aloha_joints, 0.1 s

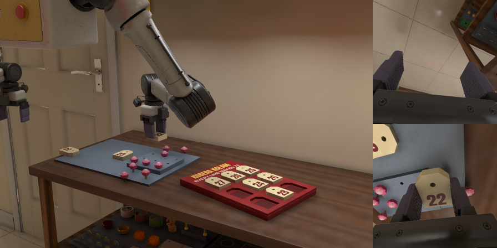R joints 19 30 -55 111 33 -96 -28, 357 -134 91, 1 0 -100, 100 -8 1, 47. L joints -37 19 22 131 28 -98 10, 180 400 118, 0 0 -100, 22 -98 0, 94. Torso joints 491. Camera -797 -981 499, 82 51 -26, 53 -85 -1
[-0.640, 0.337, 0.379, 2.279, 0.495, -1.714, 0.167, 1.00, 0.328, 0.526, -0.953, 1.935, 0.568, -1.670, -0.485, 0.50, 0.491]

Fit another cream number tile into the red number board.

[-0.640, 0.337, 0.378, 2.279, 0.494, -1.714, 0.167, 1.00, 0.255, 0.662, -0.910, 2.021, 0.602, -1.613, -0.491, 0.42, 0.491]
